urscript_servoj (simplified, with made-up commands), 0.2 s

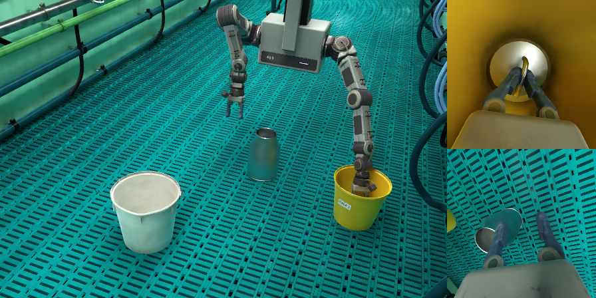R joints 127 6 18 137 18 28 15, 309 -173 313, 34 5 -94, -10 -99 -9, 47. L joints 56 33 36 33 2 -7 150, 427 449 78, 38 13 -91, 33 -95 0, 0. Torso joints 16. Base. Camera 2067 378 1286, -80 -27 -53, -35 94 5
right: servoj([2.2196, 0.1118, 0.3124, 2.3871, 0.3198, 0.4801, 0.2677])
right: rq_move(89)
left: servoj([0.9734, 0.5804, 0.6298, 0.5703, 0.0379, -0.1273, 2.6153])
left: rq_move(255)
set_torso([0.016])
set_base([0.000, 0.000, 0.0000])

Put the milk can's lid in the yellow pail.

right: servoj([2.2195, 0.1129, 0.3118, 2.3869, 0.3194, 0.4798, 0.2678])
left: servoj([0.9744, 0.5807, 0.6295, 0.5710, 0.0386, -0.1268, 2.6148])
